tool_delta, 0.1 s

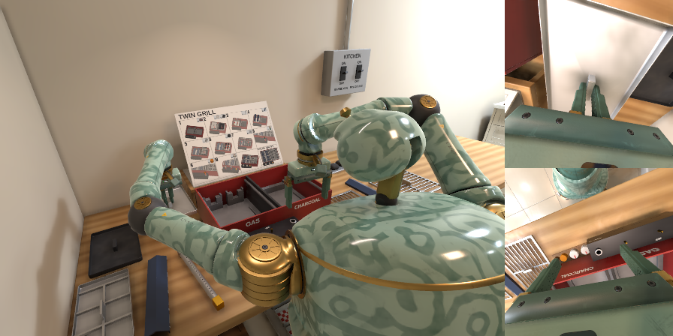R 145 414 647, 0 100 0, -94 0 -35, 110. L -336 511 819, -7 99 15, -87 2 -49, 11. Base. Camera 606, -2 43 90, 100 4 0

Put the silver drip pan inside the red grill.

R500500500 L492499455500500500489 B500500500
